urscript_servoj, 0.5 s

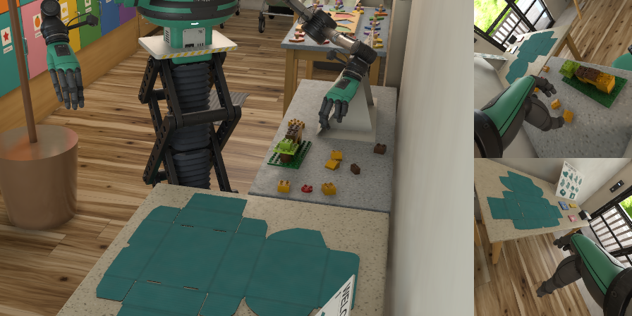R joints 8 141 -50 128 38 5 83, 330 -460 266, 0 0 -100, 100 0 0, 96, tips 15 -12 123, 21 106 124, 4 106 125, -13 107 122, -28 104 102. L joints 17 47 -17 93 81 -74 -60, 449 271 118, 0 -1 -100, -35 94 -1, 54, tips 15 -12 124, 23 -81 125, 6 -82 125, -10 -40 66, -22 -39 60. Torso joints 336. Base. Camera 1891 -763 843, -81 40 -44, 44 90 2
servoj([0.1391, 2.4678, -0.8678, 2.2297, 0.6551, 0.0910, 1.4486]) # right
rq_move(0) # right
set_thumb([0.015, -0.012, 0.123]) # right
set_index([0.021, 0.106, 0.124]) # right
set_middle([0.004, 0.106, 0.125]) # right
set_ring([-0.013, 0.107, 0.122]) # right
set_little([-0.028, 0.104, 0.102]) # right
servoj([0.2963, 0.8258, -0.2897, 1.6199, 1.4139, -1.2849, -1.0398]) # left
rq_move(110) # left
set_thumb([0.015, -0.012, 0.124]) # left
set_index([0.023, -0.081, 0.125]) # left
set_middle([0.006, -0.082, 0.125]) # left
set_ring([-0.010, -0.040, 0.066]) # left
set_little([-0.022, -0.039, 0.060]) # left
set_torso([0.336])
set_base([0.000, 0.000, 0.0000])

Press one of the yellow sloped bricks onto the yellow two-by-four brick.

servoj([0.1390, 2.4677, -0.8681, 2.2294, 0.6551, 0.0919, 1.4486]) # right
servoj([0.6770, 0.6465, -0.5393, 1.0833, 1.4380, -1.6544, -1.8165]) # left
rq_move(111) # left
set_little([-0.021, -0.038, 0.060]) # left
set_base([0.000, 0.000, -0.0001])
